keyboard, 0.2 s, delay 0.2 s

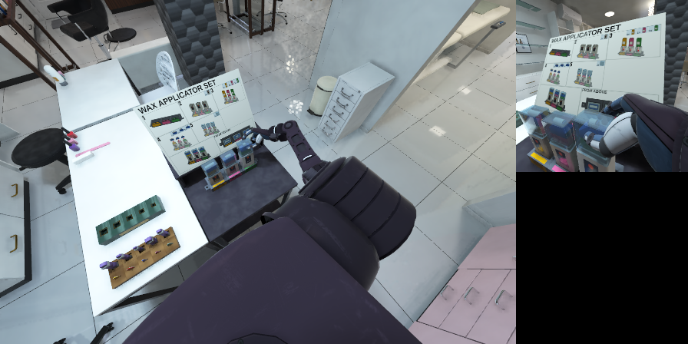R -47 610 476, -64 67 -37, -60 -14 79, 31, tips 23 24 103, 18 69 107, 6 65 106, -9 36 47, -18 35 42. Base. Head -44 61. Camera 783, 0 87 49, 100 0 0

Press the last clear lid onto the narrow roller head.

> f11 x15 thumb -1 -1 1
